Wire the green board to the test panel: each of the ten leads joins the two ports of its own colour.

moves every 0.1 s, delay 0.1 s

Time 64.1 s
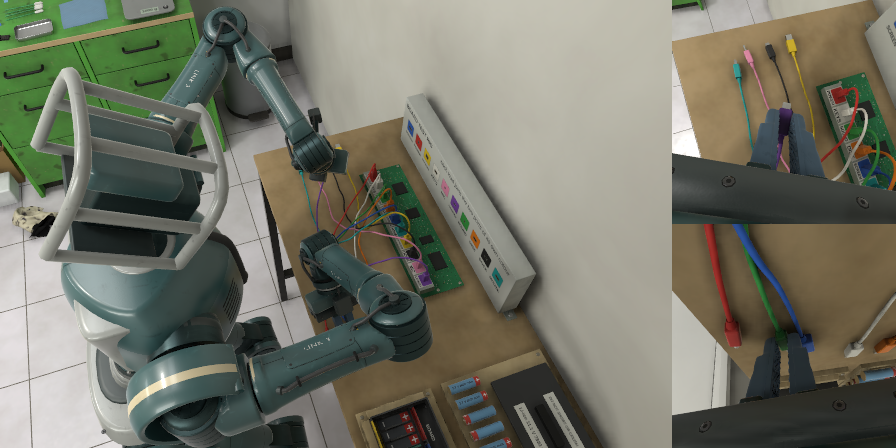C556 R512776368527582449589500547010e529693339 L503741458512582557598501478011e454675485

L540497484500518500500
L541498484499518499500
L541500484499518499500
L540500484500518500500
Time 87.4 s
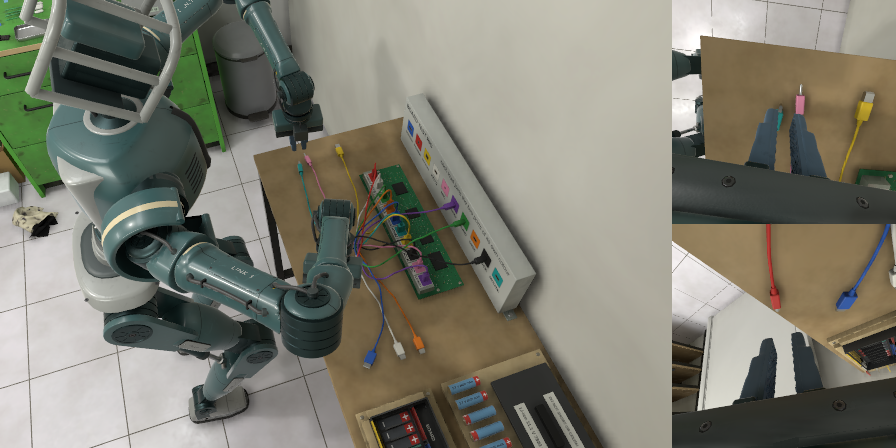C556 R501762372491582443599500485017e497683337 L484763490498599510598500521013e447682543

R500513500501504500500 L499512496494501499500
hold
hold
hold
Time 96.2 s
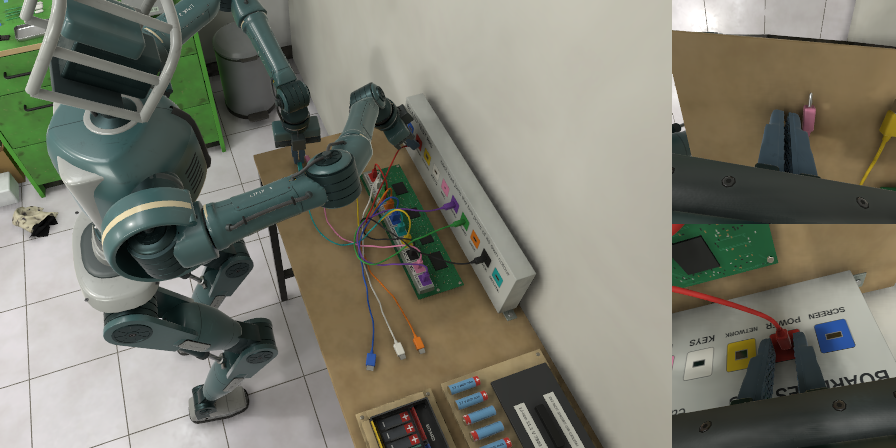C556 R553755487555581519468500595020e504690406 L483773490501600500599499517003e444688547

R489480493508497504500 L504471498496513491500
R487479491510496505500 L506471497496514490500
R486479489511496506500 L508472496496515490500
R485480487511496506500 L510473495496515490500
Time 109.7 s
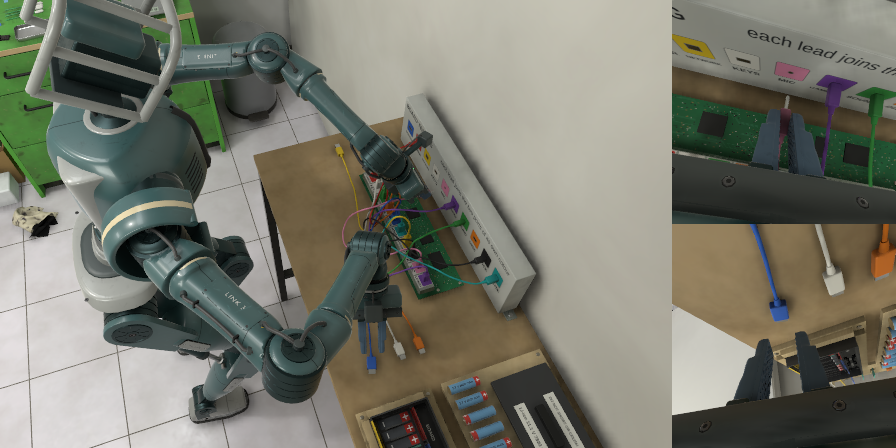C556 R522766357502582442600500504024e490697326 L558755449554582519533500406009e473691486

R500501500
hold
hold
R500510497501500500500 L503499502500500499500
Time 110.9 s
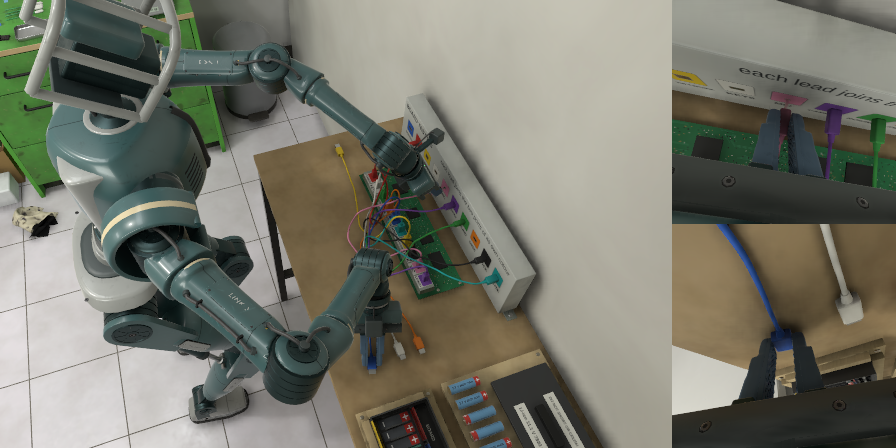C556 R523776355501582443600500501018e490700326 L565756452555581518532500405009e474694483

L511500503
L512500504
L513500505
L511500504
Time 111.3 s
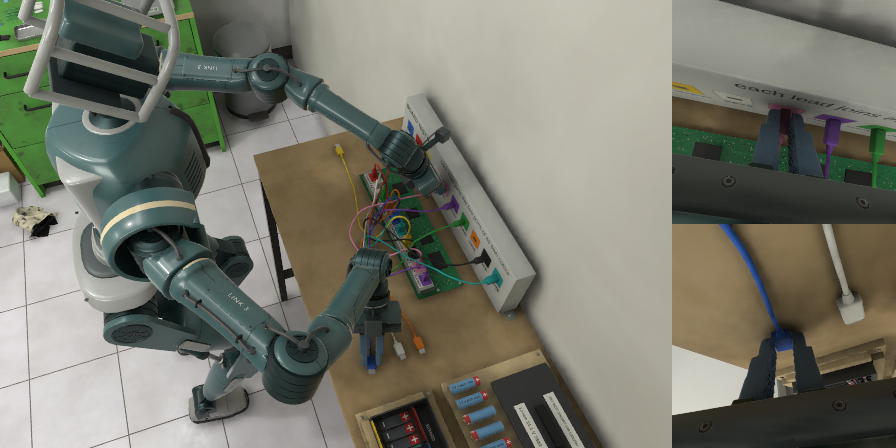C556 R522776355501582443600500501018e490700326 L567755453554582519532500405009e473697479

hold
L507500502
L503500501
R501501500 L500500500
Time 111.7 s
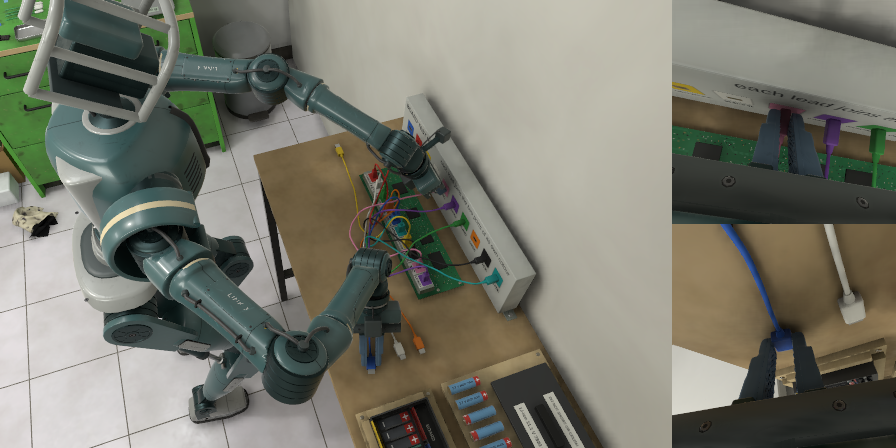C556 R522776355500582443600500501018e490700326 L567756453554582519532500405009e473697478

L498500499
L498500499
hold
hold
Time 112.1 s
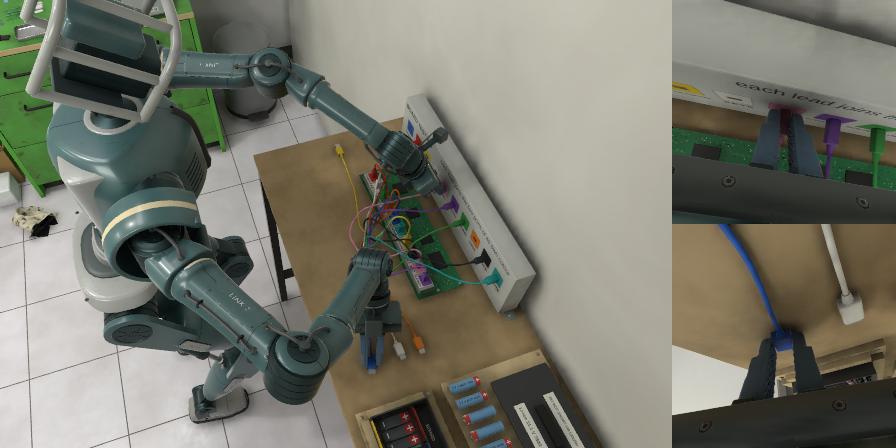C556 R522776355500582443600500501018e490700326 L567756453556581518532500405009e474696481

L500500500
hold
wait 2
L499500500500500500510
hold
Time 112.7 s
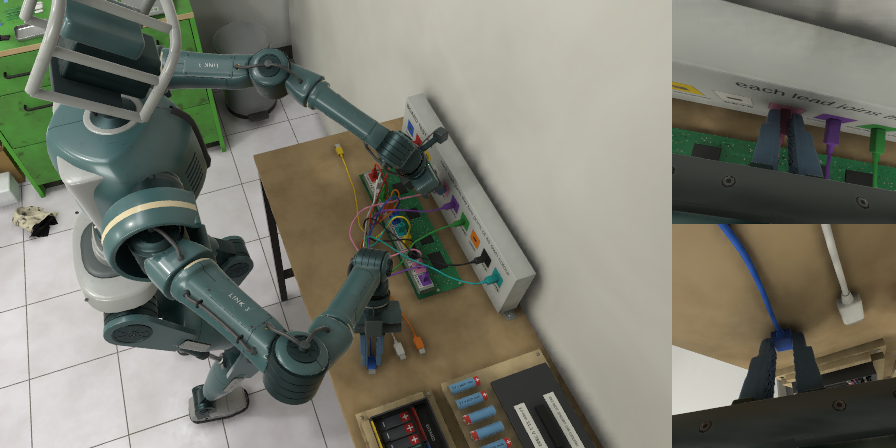C556 R522776355501582443600500501018e490700326 L567756453556581518532500405009e474696481

hold
hold
R500497500 L498497501500499500500
R500487502500498500500 L491489502500498500500
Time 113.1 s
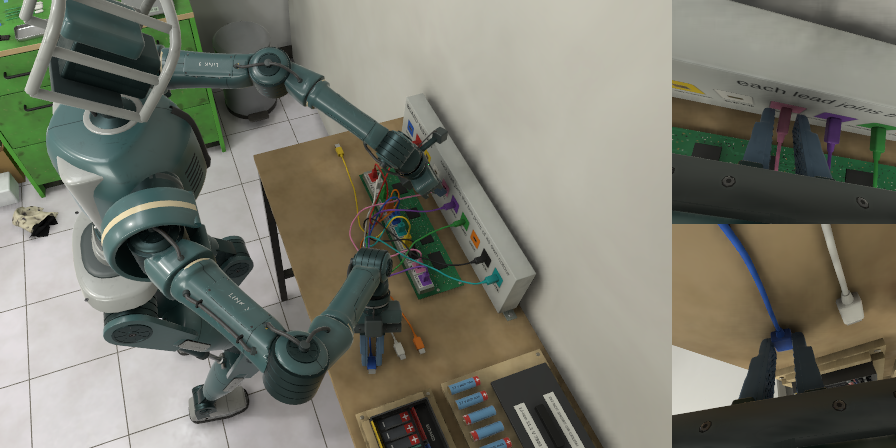C556 R522776355501582443600500501018e490700326 L566756453556581518532500405019e474696482

R500474505500495500500 L482483506500496500500
R501464511500491500500 L474482514500491500503
R502460519499487500500 L468484521500486501500
R502461529499484500500 L464486526500484501500
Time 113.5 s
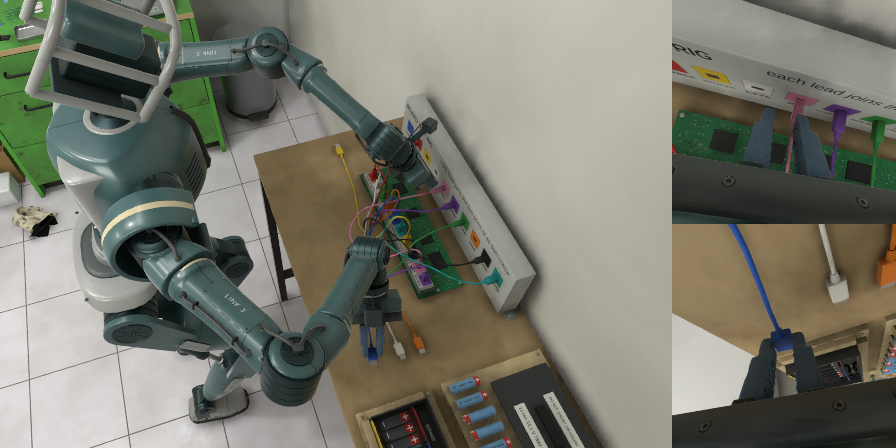C556 R523766358505583444600500509018e489697324 L559749456555581522539499408021e473687490

R503465537500483500500 L461489530500483501500
R504471543500483500500e518477526 L461492532500482501500
R504477546500483500500e519468533 L461494532500482501500
R505481548500483500500e518473537 L461495533500482500500
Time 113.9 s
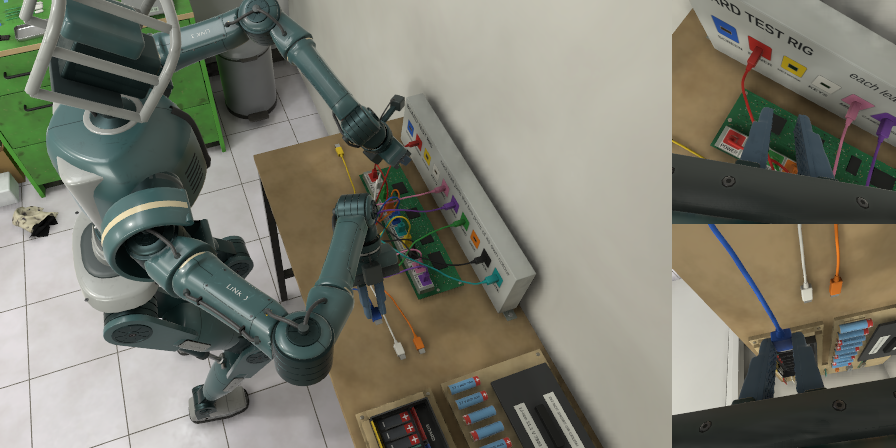C556 R524752371518582446595500531018e494690332 L545744467548581533558499418022e469676502

R505486550500483500500e516478538 L461495533500482500500
R504489551500483500500e514479541 L462496533500482501500
R504491552500483500500e511481540 L462497534500482501500
R505493552501483500500 L461498534500482501500
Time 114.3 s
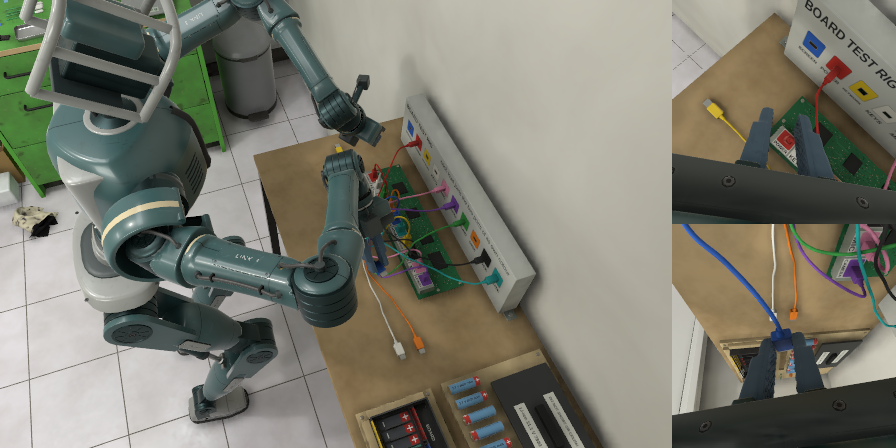C556 R527743395533582453582500558018e502678349 L526742483536581546580499439022e464670513

R505495552501483500500 L461499533500482501500
R505497552500483500500 L462499533500481501500
R504498552500482500500 L462499534500481501500
R505499552500482500500 L463499535500482501500e480493523
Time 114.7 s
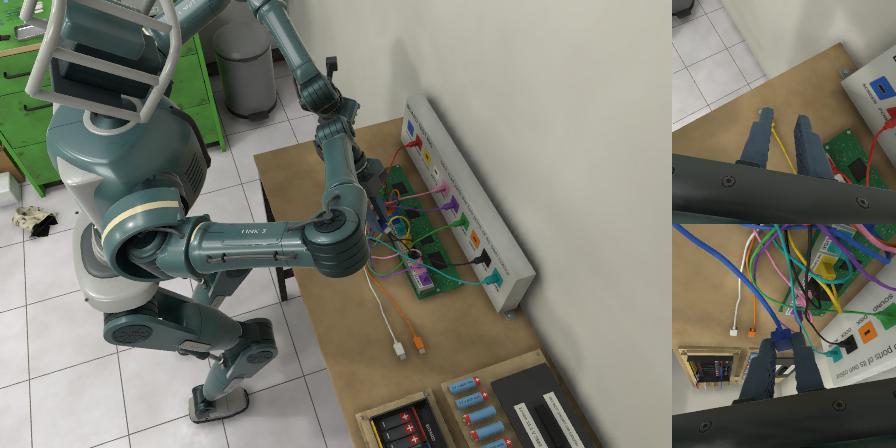C556 R529741419544582463564500577018e506675367 L509741498522582554593499463022e456666524

R505499552501483500500 L462499534500483501500
R505500552501483500500 L462499533500483500500
R505500552500483499500 L463500534500482500500
R505501553500483499500 L463500534500482501500
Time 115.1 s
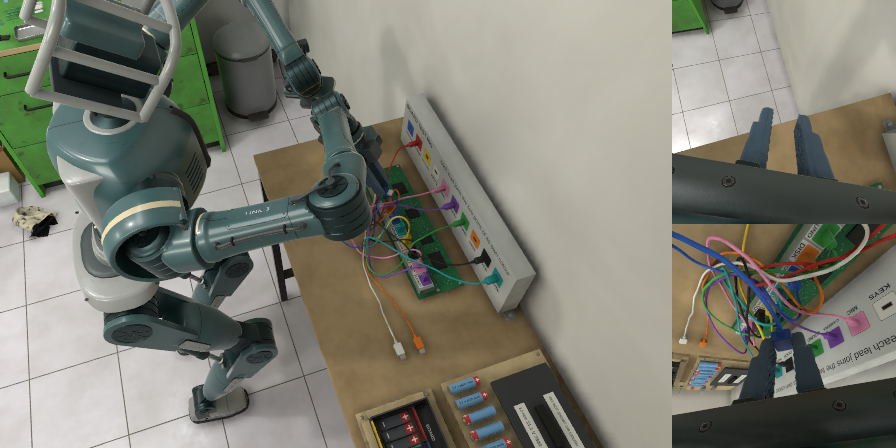C556 R532741442552582476541500591018e507676382 L492740513507582557599499489022e446664536

R504502553500482500500 L463500533500483501500
R505501552501482500500 L464501533500483501500
R505502551501483500500 L466500532500483500500e468503520
R505504552500483500500 L469500528500486500500
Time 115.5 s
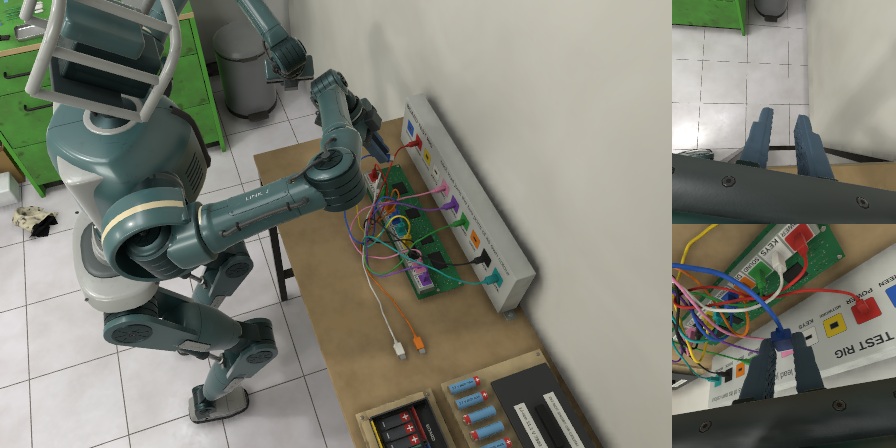C556 R534741463556582489519501598018e505678398 L478740527493582557599500513022e433666547

R505507552500483500500 L477500521500490501500
R506511550501483500500 L489501510500494501500
R507517543501483500500 L498500502
R508528527501484499500 L500500500501500500500
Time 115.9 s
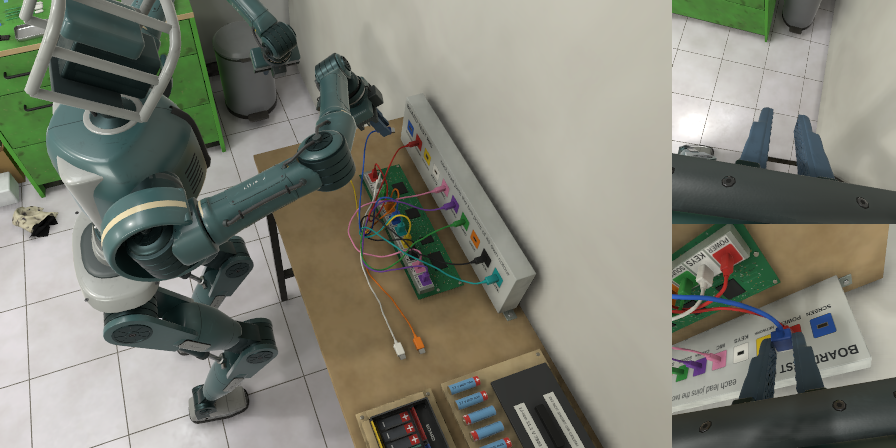C556 R536744489556582506489501599018e501684412 L466741538482582554595500532022e423667553

R510532513500487499500
R514524506500491500500
R514513505500495500500
R508505502
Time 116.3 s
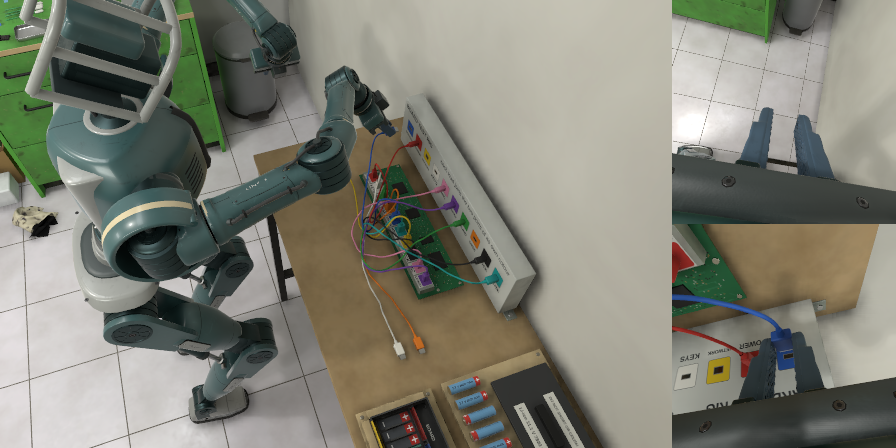C556 R541756497555582517470501595018e500692416 L466741538482582554595500532022e423667553

hold
hold
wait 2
R501500500 L501500500
hold
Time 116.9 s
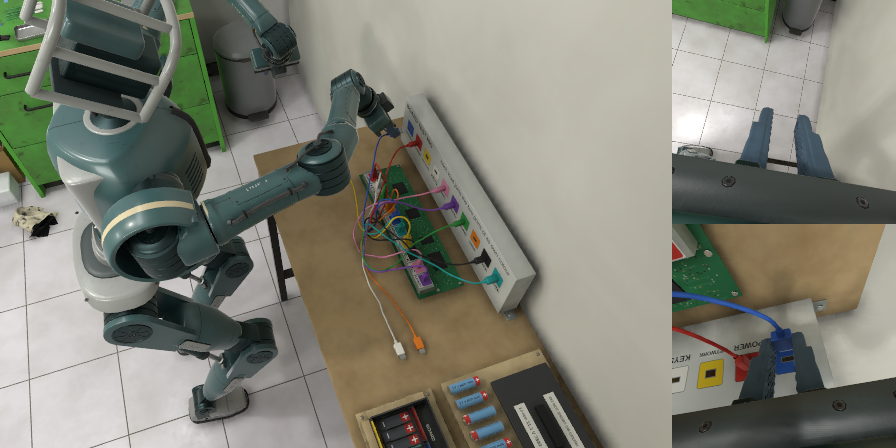C556 R543757498555582518468501595018e500694416 L466741538482582554595500532022e423667553

hold
hold
R505498501501500501500
R510497502
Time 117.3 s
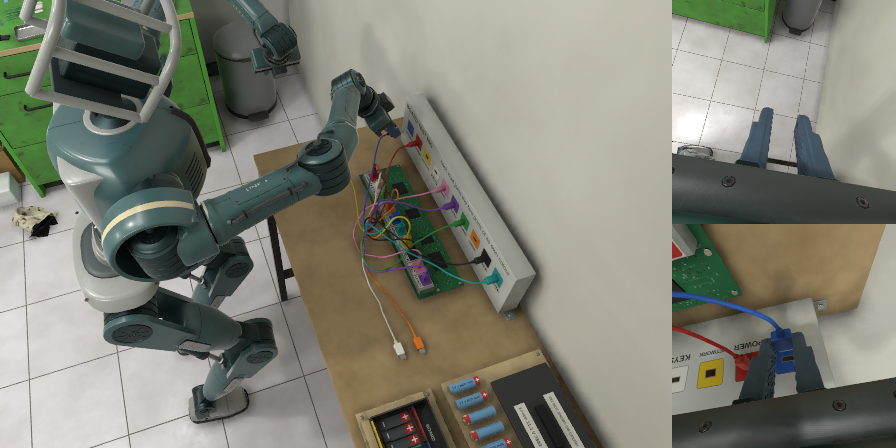C556 R543757498554582518468500595018e500694416 L466741538482582554595500532022e423667553

R510499502
R507500503500499500500
R506500502
R506500502
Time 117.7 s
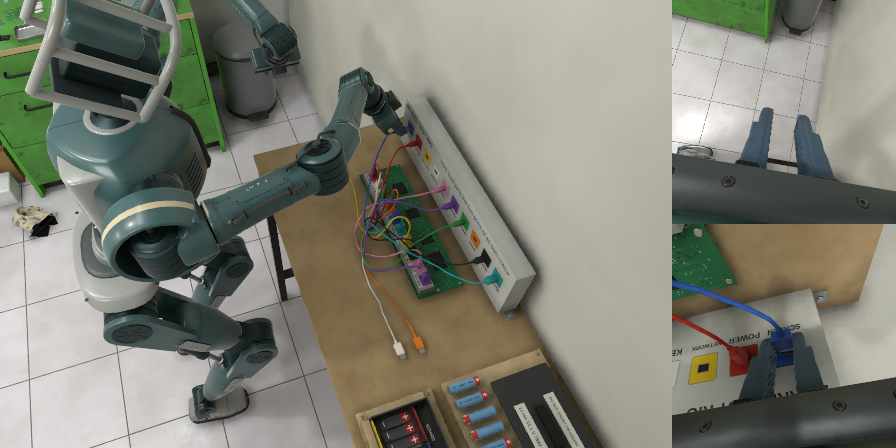C556 R547756499554582519468500595018e500695417 L466741538482582554595500532022e423667553

R508500503
R510500504
R513500505
R515500505
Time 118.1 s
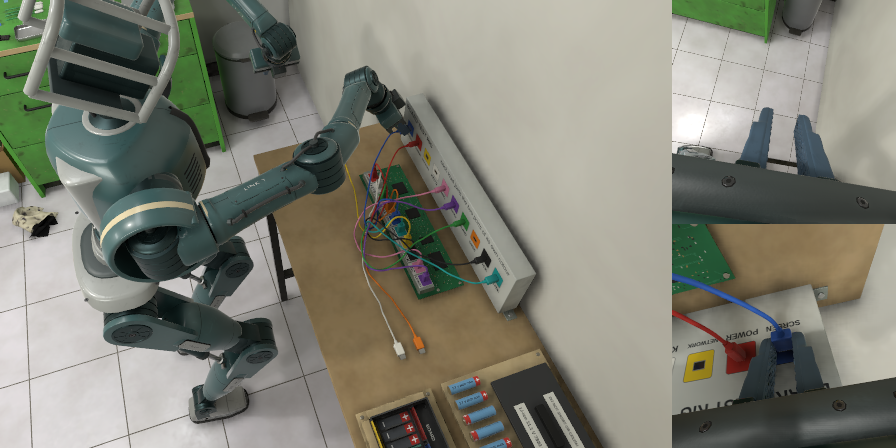C556 R549756499552583517468500595018e499696419 L466740537482582555595500532022e423667553

R514500505
R511500504
R507500503 L502501501
R503500501
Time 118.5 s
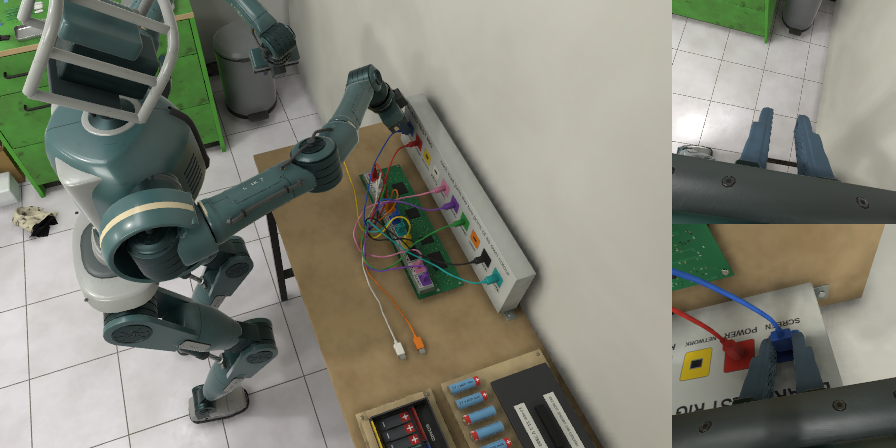C556 R550756499552584517468500595018e497697421 L466740537482582555595500532022e423667553

R500500500
R498500500
R498500500
hold
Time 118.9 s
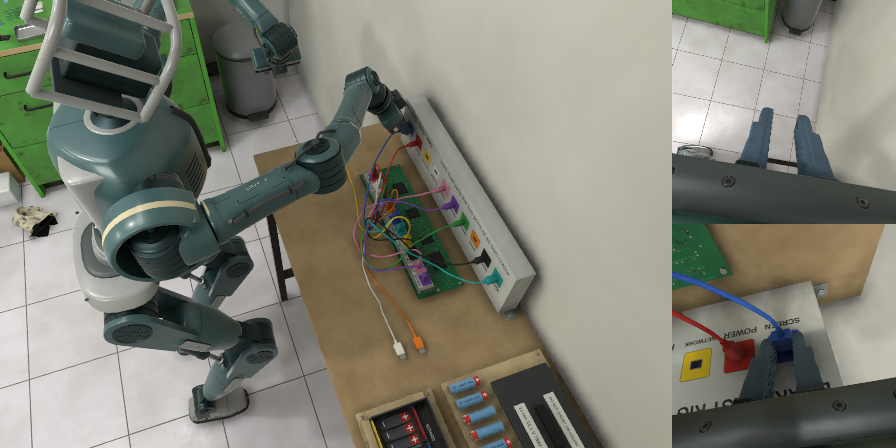C556 R550756499554582518468500595018e499696419 L466741538482582554595500532022e424667553

hold
R498500500500500500510
hold
hold
hold
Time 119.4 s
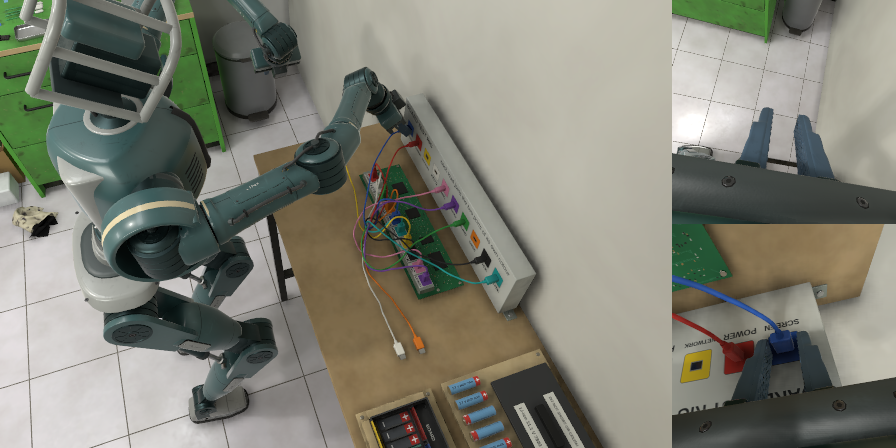C556 R550756499554582519468500595028e499696419 L466741538482582554595500532022e423667553

R498495497
R494486493500502500500
R491479485500505500494
R490478475500509500500
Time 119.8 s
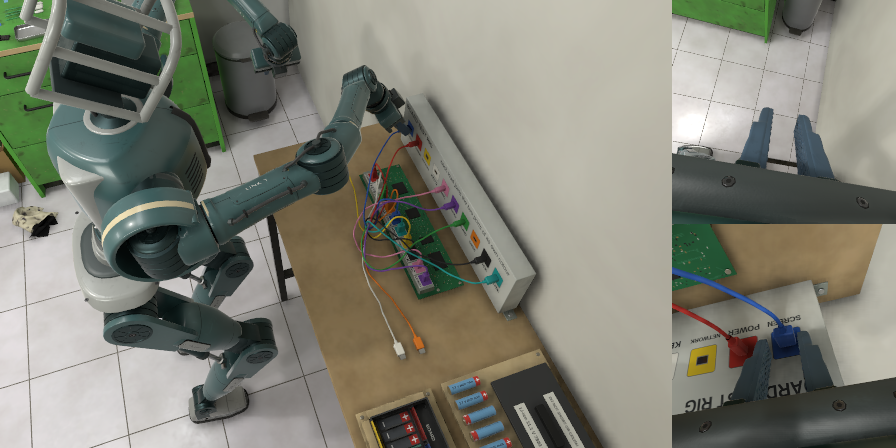C556 R549753498554582518469500595028e500693417 L466741538482582554595500532022e424667553

R491479465500513501500
R492483457500515501500
R493487452500516500500
R495491450499516500500
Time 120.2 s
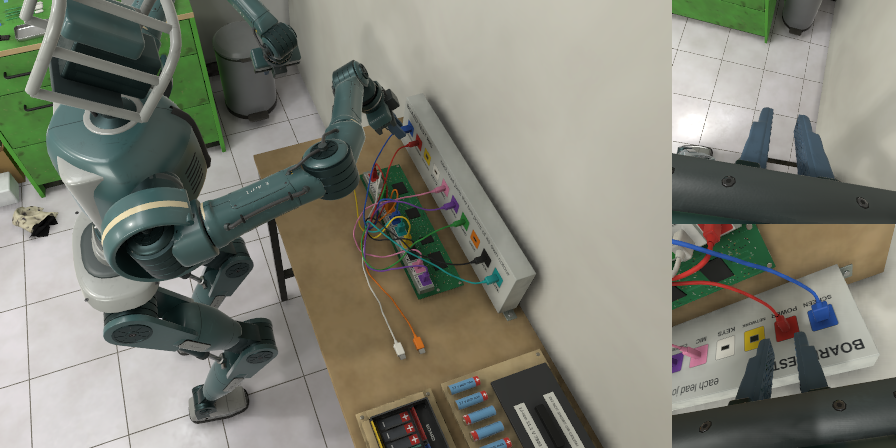C556 R544744483556582509486499599022e504684406 L466741538482582554595500532022e423667553

R496493449499516500500
R496495449500516500500
R496497449500516501500
R497498448499516501500
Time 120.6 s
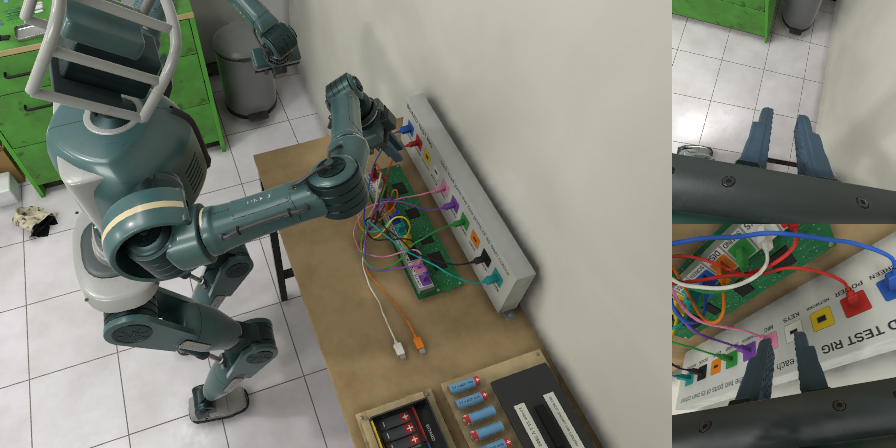C556 R542741461557582495510499600022e507678391 L466741538482582554595500532022e423667553

R498500448499516500500
R498500449500516500500
R498501449500516501500
R499502449499516501500
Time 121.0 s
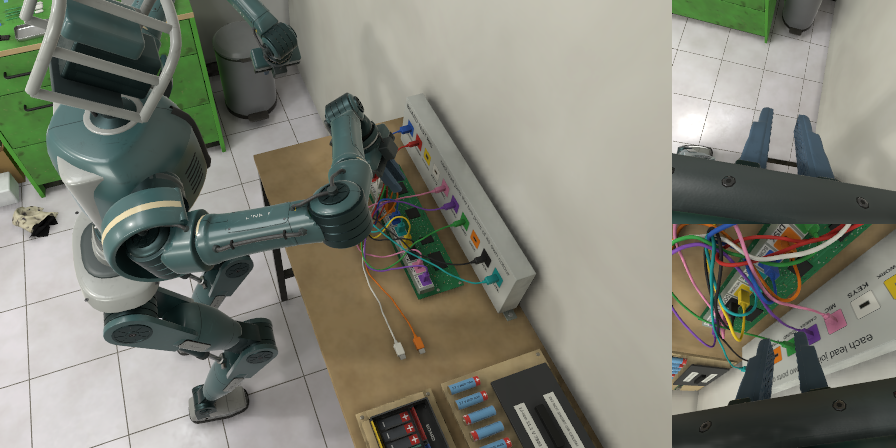C556 R540740439554582482533499594022e507676376 L466741538482582554595500532022e423667553

R499502449499516500500
R498502449499516500500
R498504449500516500500
R499506450500516500500
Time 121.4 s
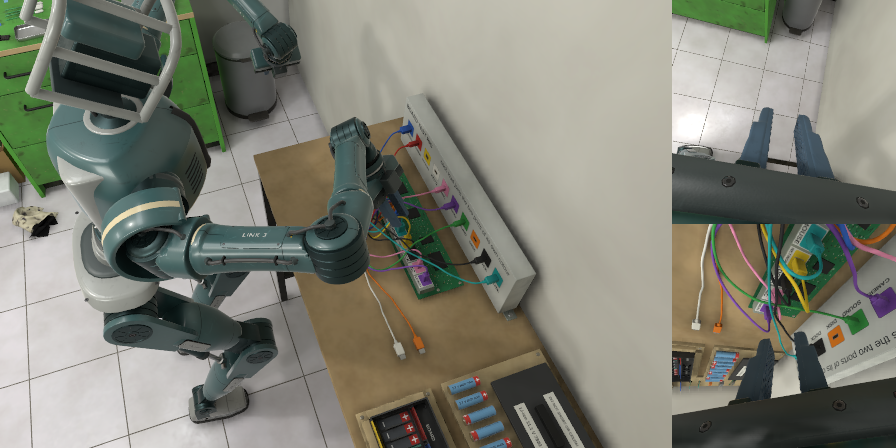C556 R539741416548582469555500583022e505677361 L466741538482582554595500532022e423667553

R499508450499516500500
R498509451499515500500
R498512451500515500500
R499515452500516500500
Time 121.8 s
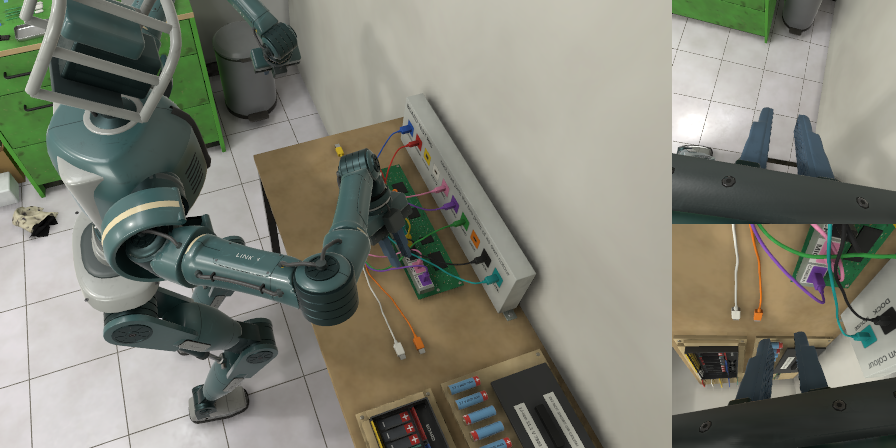C556 R538744394539582458573500568022e501680346 L466741538482582554595500532022e423667553

R499521454500516500500
R499526458500515500500
R498530465499514500500
R499532474499513500500
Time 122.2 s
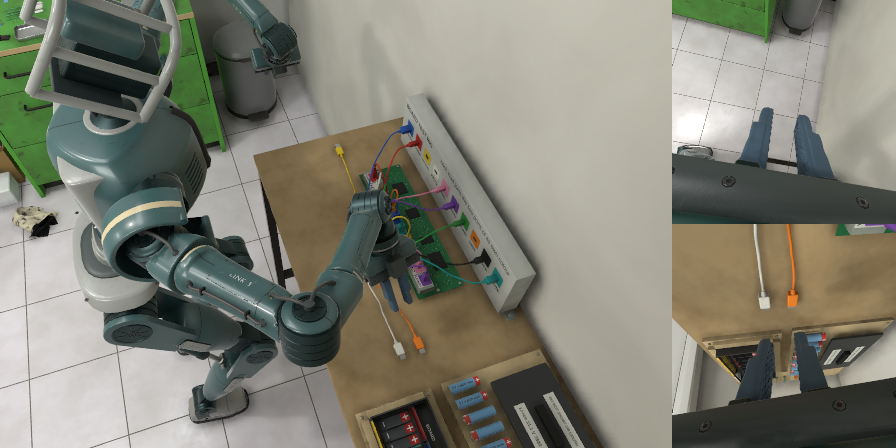C556 R537753373528582450588500548022e495686334 L466741538482582554595500532022e423667553

R500531484500511500500
R500526492500508500500e505507506
R500517497500504500500
R500507500
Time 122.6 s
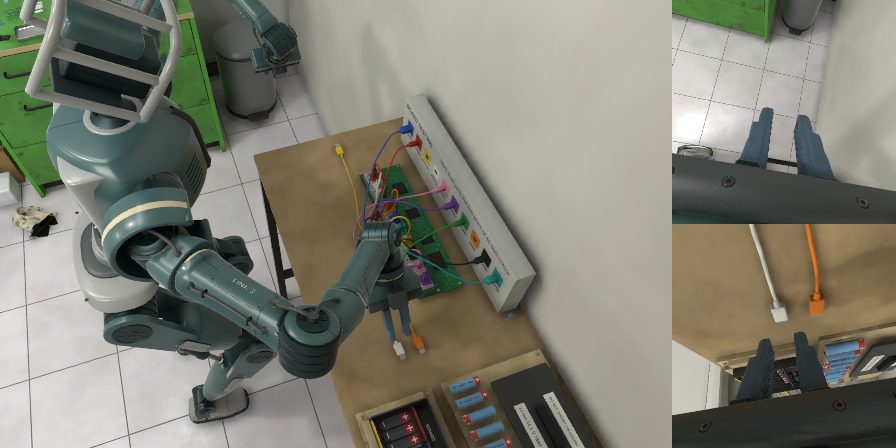C556 R537766365519582446595500533022e495691333 L466740538482582554595500532022e423667553

hold
hold
R501509496
R502517493
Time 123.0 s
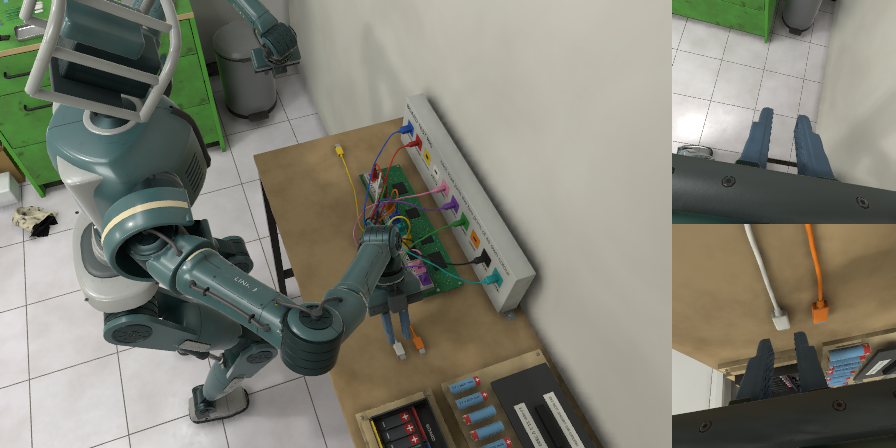C556 R537768365518582445595500532022e496692334 L466741538482582554595500532022e424667553

R502518494500499500500
R501514498
R501508500
hold
